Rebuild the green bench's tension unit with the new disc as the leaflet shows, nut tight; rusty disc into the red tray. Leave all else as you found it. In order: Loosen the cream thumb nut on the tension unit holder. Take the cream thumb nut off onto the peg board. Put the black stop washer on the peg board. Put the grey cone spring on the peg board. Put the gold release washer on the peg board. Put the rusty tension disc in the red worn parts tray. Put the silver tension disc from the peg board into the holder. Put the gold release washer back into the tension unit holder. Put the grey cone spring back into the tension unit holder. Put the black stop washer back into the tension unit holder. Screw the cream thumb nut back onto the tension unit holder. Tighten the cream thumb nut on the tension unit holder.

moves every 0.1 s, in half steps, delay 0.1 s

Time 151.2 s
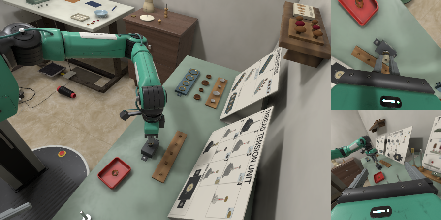C546 R446624276581507559557517420110e314639217 L503656359500600501505499600019e479608449

L497498499500612500500
L497498499500610500500
L497498499498604501500
L497498499498566501500
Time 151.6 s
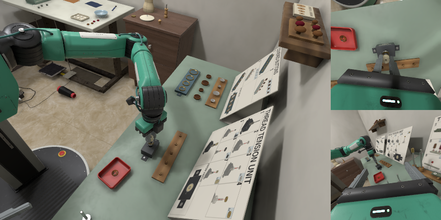C546 R446624276581507559557517420110e314639217 L503656359500600501575500566019e479607449

L497498499500526500500
hold
hold
L497498499500450500510e502496499
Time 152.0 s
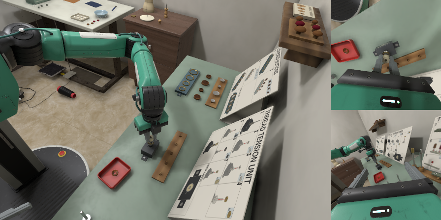C546 R446624276581507559557517420110e314639217 L503656359500600500587500549019e479607449

L497498499500402500500
L498498501500382500500
L498498501500380500500
L498498501500380500500
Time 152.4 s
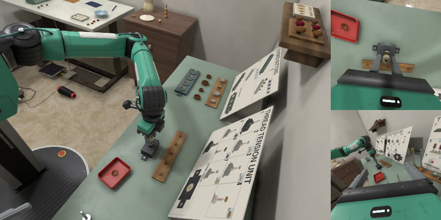C546 R446624276581507559557517420110e314639217 L503656359500600500528500596029e479607449

L498498501500380500500
L498498501500380500500
L497498499500380500500
L497498499500380500500
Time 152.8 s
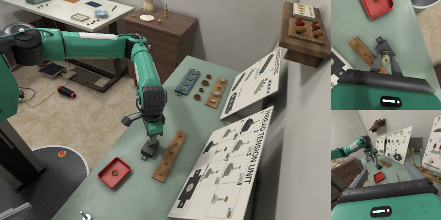C546 R446624276581507559557517420110e314639217 L503656359500600500454500589029e479608449

L498498501500380500500
L498498501500380500500
L497498499500382500500e501504497
L497498499500380500500
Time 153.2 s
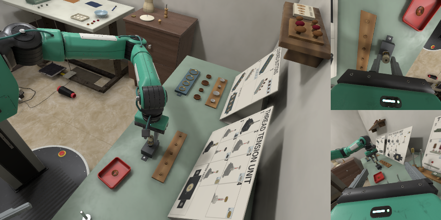C546 R446624276581507559557517420110e314639217 L503656359500600500402500522029e478610449

L498498501500380500500
L498498501500380500500
L500498500500382500500
L497498499500382500500
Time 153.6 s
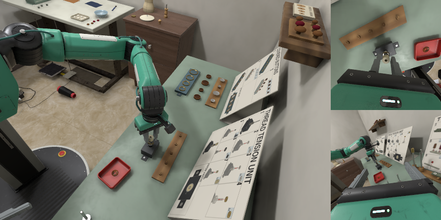C546 R446624276581507559557517420110e314639217 L503656359500600500420500440029e478611449

L497498499500380500500
L498498501502380499500e501506494
L498498501500382500500
L498498501500380500500
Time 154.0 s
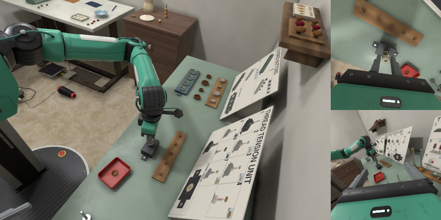C546 R446624276581507559557517420110e314639217 L503656359500600500494500400029e478612448

L498498501500380500500
L497498499500380500500
L497498499500380500500
L498498501501382502500e501506494
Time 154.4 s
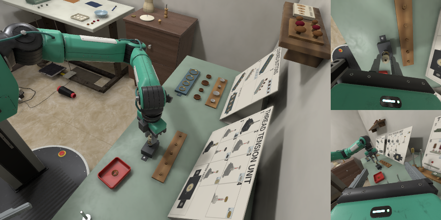C546 R446624276581507559557517420110e314639217 L503656359500600500573500431029e478614448

L498498501501388502500
L498498501500428500500
L497498499
hold
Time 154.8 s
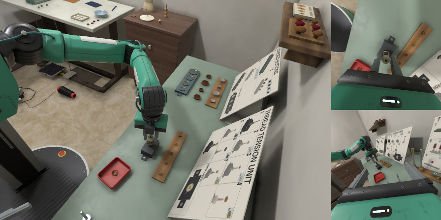C546 R446624276581507559557517420110e314639217 L503657359500600500599500489029e477615448

hold
L498498501500546500471
L498498501500590500500
L498498501500608500500
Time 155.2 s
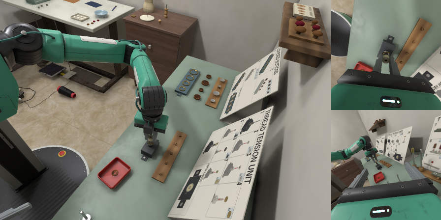C546 R446624276581507559557517420110e314639217 L503656359500600500595500468020e477615448

L498498501499610498500
L498498501499612498500
L500498500500610500500
L500498500500610500500
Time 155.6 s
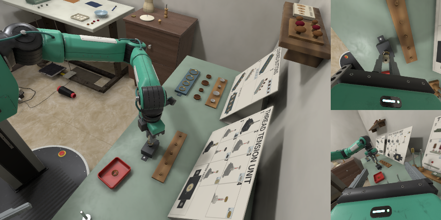C546 R446624276581507559557517420110e314639217 L503656359500600500543500410019e478614448

L500498500499612498500
L500498500499610498500
L500498500499610498500
L499498498499610498500e503490501
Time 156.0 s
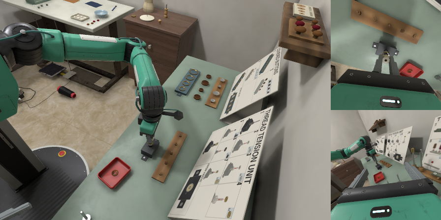C546 R446624276581507559557517420110e314639217 L503656359500600500464500407019e478612448

L499498498499610498500
L499498498499612498500
L499498498499612498500
L499498498499612498500
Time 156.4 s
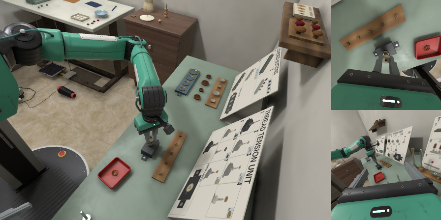C546 R446624276581507559557517420110e314639217 L503657359500600501405500470019e478610448

L499498498499612498500
L499498498500610500500
L499498498500612500500
L497498499500610500500
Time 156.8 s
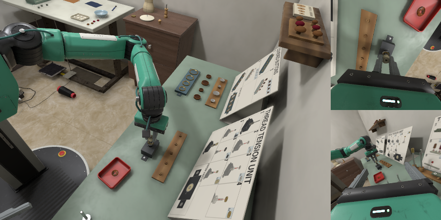C546 R446624276581507559557517420110e314639217 L503657359500600501408500540019e478610448

L497498499500612500500
L497498499498612501500
L497498499498612501500e503490498
L497498499500612500500
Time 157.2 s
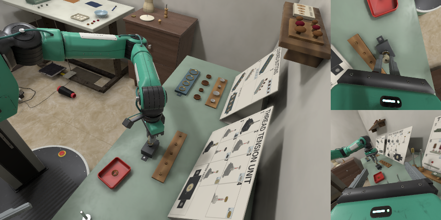C546 R446624276581507559557517420110e314639217 L503657359500600500466500594019e479609449

L497498499499610498500
L497498499499610498500
L497498499500612500500
L497498499500612500500
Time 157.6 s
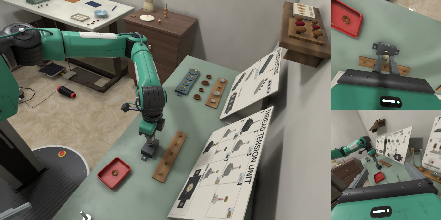C546 R446624276581507559557517420110e314639217 L503657359500600500544500590019e479607449

L497498499500604500500
L497498499500566500500
hold
hold
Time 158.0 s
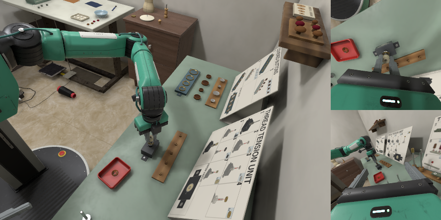C546 R446624276581507559557517420110e314639217 L503657359500600500587500550019e479607449

hold
L497498499500450500510
L497498499500402500500
L498498501500380500500
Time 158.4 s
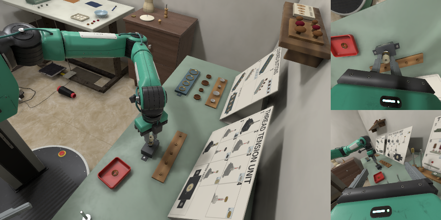C546 R446624276581507559557517420110e314639217 L503657359500600500573500568029e479607449

L498498501500376500500e501502497
L498498501500376500500
L498498501500378500500
L498498501500378500500
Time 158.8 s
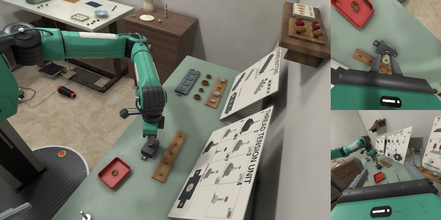C546 R446624276581507559557517420110e314639217 L503657359500600500482500598029e479608449

L497498499500378500500
L497498499500378500500
L498498501500378500500
L498498501500378500500
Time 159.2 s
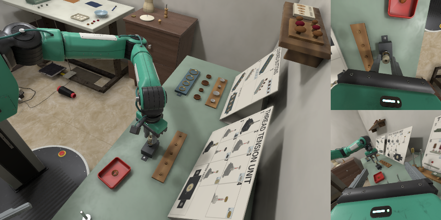C546 R446624276581507559557517420110e314639217 L503657359500600500419500558029e479609449

L497498499500376500500e502500496
L497498499500378500500
L500496500500378500500
L498498501500378500500
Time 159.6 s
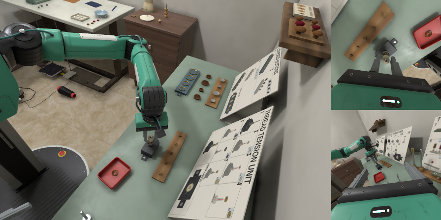C546 R446624276581507559557517420110e314639217 L503657359500600500404500472029e478610449

L498498501500378500500
L497498499500378500500
L497498499500378500500
L498498501502378499500
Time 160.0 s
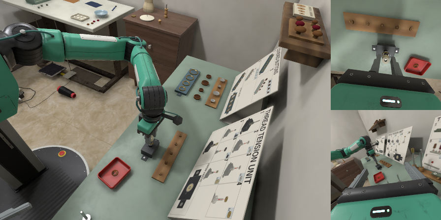C546 R446624276581507559557517420110e314639217 L503657359499600500461499408029e478611448

L498498501502380499500
L498498501500378500500
L498498501500378500500
L498498501500376500500
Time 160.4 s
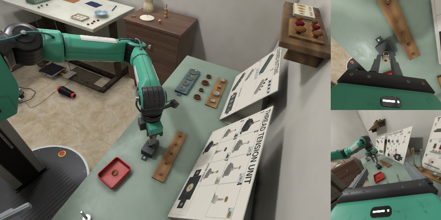C546 R446624276581507559557517420110e314639217 L503657359500600500547500411029e478613448

L497498499500386500500
L497498499500428500500
L497498499500472500500
hold
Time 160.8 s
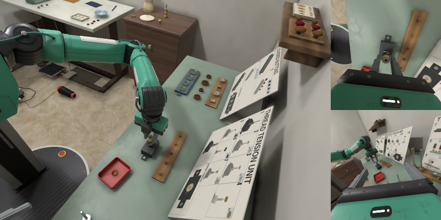C546 R446624276581507559557517420110e314639217 L503657359500600500591500459029e477615448

hold
L498498501500546500471e503490498
L498498501500592500500
L498498501500612500500
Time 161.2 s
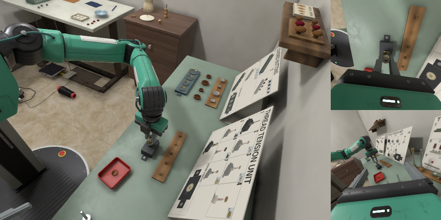C546 R446624276581507559557517420110e314639217 L503657359500600500580500440019e478614448

L500498500500612500500
L500498500500612500500
L500498500499612498500
L500498500499614498500
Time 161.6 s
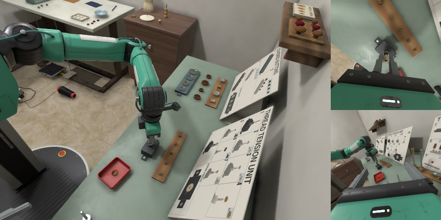C546 R446624276581507559557517420110e314639217 L503657359500600500511500401019e478613448

L500498500499614498500
L500498500499612498500
L499498498499612498500
L499498498499614498500
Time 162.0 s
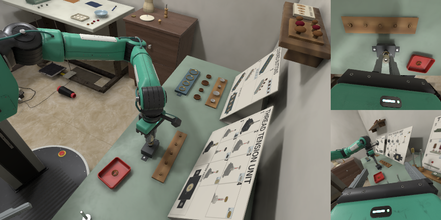C546 R446624276581507559557517420110e314639217 L503657359500600500435500424019e478612448

L499498498499614498500
L499498498500612500500
L499498498500614500500
L499498498499614498500e503490498
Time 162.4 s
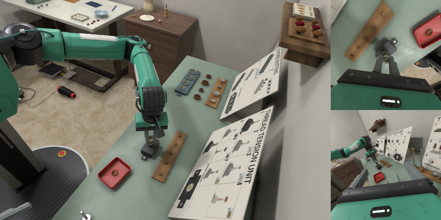C546 R446624276581507559557517420110e314639217 L503657359500600501400500496019e478611449

L499498498498612501500
L498498497498614501500
L496498498500614500500
L496498498500614500500
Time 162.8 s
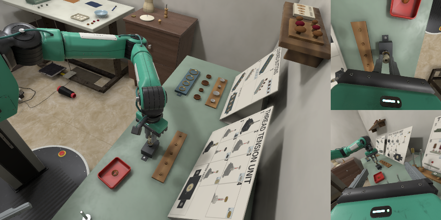C546 R446624276581507559557517420110e314639217 L503657359500600501429500571019e479609449

L496498498498612501500
L496498498498614501500
L497498499500614500500
L497498499500614500500
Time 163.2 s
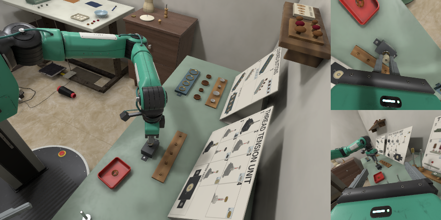C546 R446624276581507559557517420110e314639217 L503657359500600500503500600019e479608449

L498498501500462500500
hold
L498498501500438500500
hold
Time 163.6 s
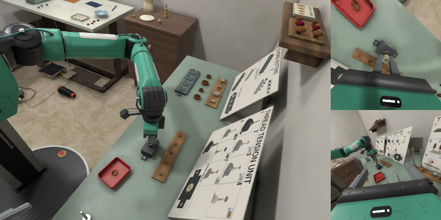C546 R446624276581507559557517420110e314639217 L503657359500600500498500600019e479608449

hold
L497498499500500500531
hold
hold
hold
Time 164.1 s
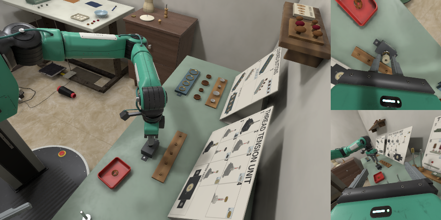C546 R446624276581507559557517420110e314639217 L503657359500600500497500600042e479608449

L498486501500498500500
L498460501500494500500
L498440501499476506500
L496440500496442517500
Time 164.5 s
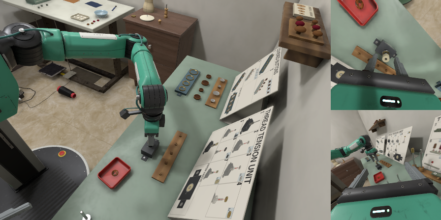C546 R446624276581507559557517420110e314639217 L503654359500600500495500600050e479608449

L496450500491414524500
L495458503488402526500
L494460506484402524500
L492464505479402520500
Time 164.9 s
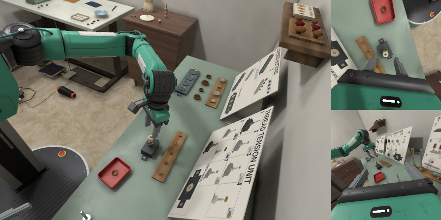C546 R446624276581507559557517420110e314639217 L502643359487599491444500583050e478605451

L489466505476402515500e461472566
L487466506474402511500e452460577
L487464506471402506500
L485464507471402502500
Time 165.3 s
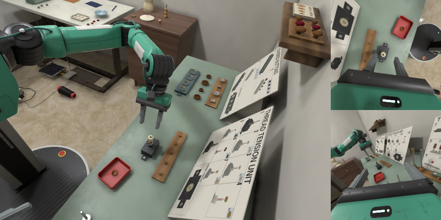C546 R446624276581507559557517420110e314639217 L501636360491594466403500526050e470599464

L484462508472406496500
L482460509474412493500
L484464508481432493500
L489480505491464496500
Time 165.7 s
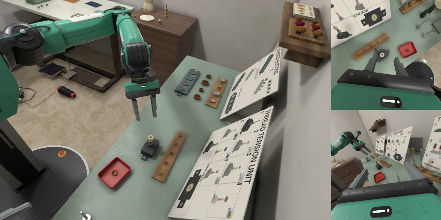C546 R446624276581507559557517420110e314639217 L498628362523585452409501459050e459590477

hold
hold
L498498501
hold
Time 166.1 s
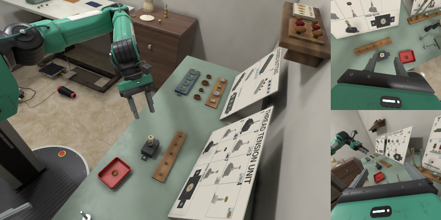C546 R446624276581507559557517420110e314639217 L497626363531582453417500445050e457589479

L498498501499500498500
hold
hold
hold
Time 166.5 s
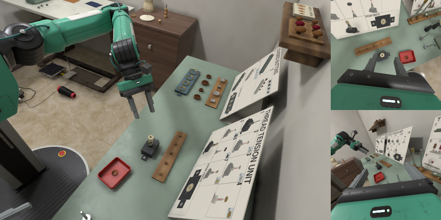C546 R446624276581507559557517420110e314639217 L497626363532582452417500445050e457589479

hold
hold
hold
hold
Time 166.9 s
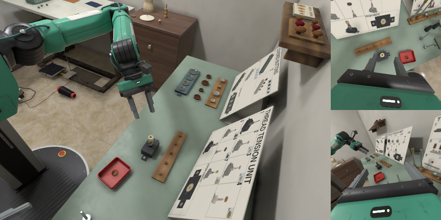C546 R446624276581507559557517420110e314639217 L497626363532582452417500445050e457589479

hold
hold
hold
hold
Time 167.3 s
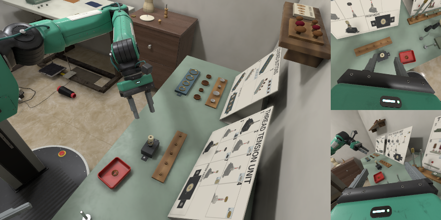C546 R446624276581507559557517420110e314639217 L497626363532582452417500445050e457589479

done
